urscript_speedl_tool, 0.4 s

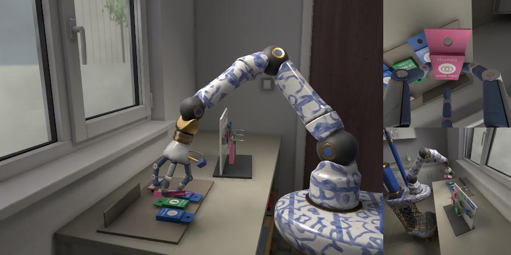R -82 376 888, -32 94 -11, -86 -34 -37, 64, tips 0 -38 147, 32 19 147, -39 23 146. Base. Camera 1351, 0 21 98, 100 2 0

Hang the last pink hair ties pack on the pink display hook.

speedl(in_tool([-0.045, -0.121, -0.083, -0.03, 0.22, 0.67]), a=5)
rq_move(166)
set_thumb([0.000, 0.000, 0.000])
set_index([0.000, 0.000, 0.000])
set_middle([0.000, 0.000, 0.000])
set_base([0.000, 0.000, 0.000])
